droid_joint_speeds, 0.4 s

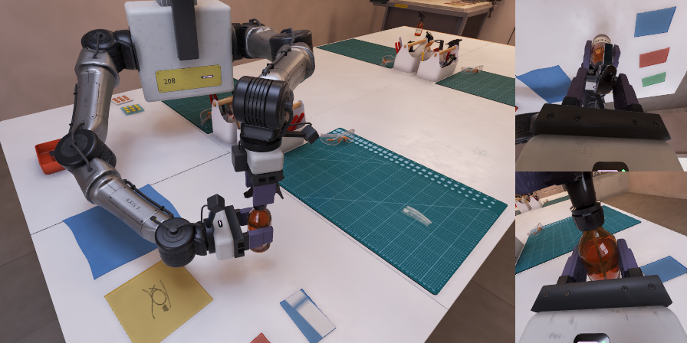R joints 66 16 -74 51 -18 52 -100, 677 17 129, 9 100 0, 100 -9 0, 49. L joints 99 -1 -98 40 102 -92 124, 676 9 226, -1 0 -100, 99 -11 -1, 45. Torso joints 272. Base. Camera 1089 -164 593, -75 30 -59, 37 93 2

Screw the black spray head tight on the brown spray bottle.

[0.00, 0.00, 0.00, 0.00, 0.00, 0.00, 0.00, 0.59, 0.00, 0.00, 0.00, 0.01, 0.00, 0.00, 0.01, 1.00, 0.000, 0.000, 0.000, 0.000]
